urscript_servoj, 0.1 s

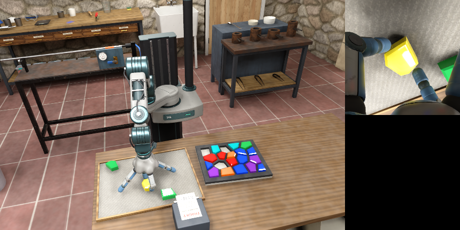R joints 54 -46 38 99 0 43 -21, 568 -187 835, 0 0 -100, 97 23 0, 57, tips 0 -38 157, 124 0 138, 0 38 157, -124 0 138. Torso joints 584. Base. Camera 1409 -202 1729, -82 14 -55, 20 98 -5
servoj([0.9385, -0.8060, 0.6635, 1.7206, -0.0042, 0.7570, -0.3587])
rq_move(165)
set_thumb([0.000, -0.038, 0.157])
set_index([0.124, 0.000, 0.138])
set_middle([0.000, 0.038, 0.157])
set_ring([-0.124, 0.000, 0.138])
set_torso([0.584])
set_base([0.000, 0.000, 0.0000])

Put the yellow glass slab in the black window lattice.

servoj([0.9387, -0.8065, 0.6643, 1.7224, -0.0041, 0.7527, -0.3580])
rq_move(179)
set_thumb([0.000, -0.033, 0.157])
set_middle([0.000, 0.033, 0.157])
set_base([0.000, 0.000, 0.0001])
